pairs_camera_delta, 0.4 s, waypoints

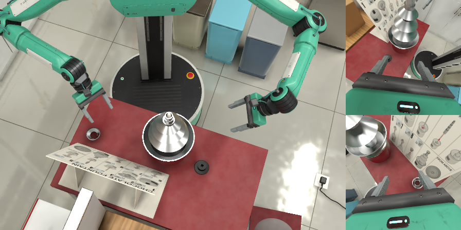R -286 -10 1617, 38 75 54, -76 59 -27, 83. L 223 11 1509, -73 30 62, -3 -92 40, 85. Camera 1683, 2 -40 -92

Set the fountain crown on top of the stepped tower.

R: position x=-79 y=+40 z=+113 rotation rx=+0.2 ry=+1.7 rz=+4.7 | L: position x=+0 y=+0 z=+0
